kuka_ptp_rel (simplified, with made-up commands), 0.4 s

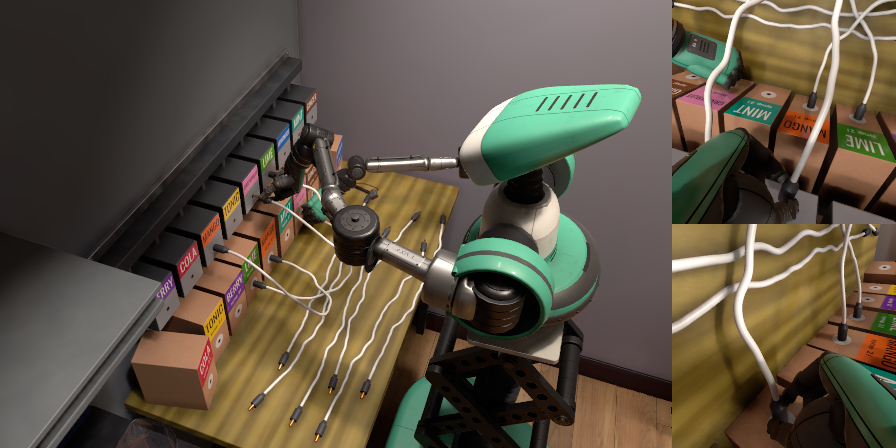R joints 37 44 -41 85 66 -44 -97, 612 -245 56, 73 -19 -65, -3 95 -32, 2, tips 17 36 124, 16 61 125, 7 45 62, -10 43 56, -22 42 51. L joints 94 -7 -85 52 55 -84 -67, 635 -48 269, 70 57 -43, 7 55 83, 4, tips 13 -34 124, 15 -61 125, 6 -45 63, -10 -44 56, -22 -42 51. Torso joints 274. Base. Camera 45 981 1264, 27 -68 -68, -93 -36 0

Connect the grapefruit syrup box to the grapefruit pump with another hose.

R: PTP_REL {A1 1.61, A2 -1.27, A3 -0.17, A4 -2.74, A5 1.44, A6 -0.77, A7 -2.39}
R: GRIP(0.0)
R: SET_thumb({thumb_x -0.9, thumb_y -0.7, thumb_z 0.0})
L: PTP_REL {A1 -0.10, A2 0.18, A3 -1.36, A4 1.59, A5 -2.72, A6 0.08, A7 4.61}
L: GRIP(0.0)
L: SET_thumb({thumb_x 1.0, thumb_y -0.3, thumb_z 0.7})
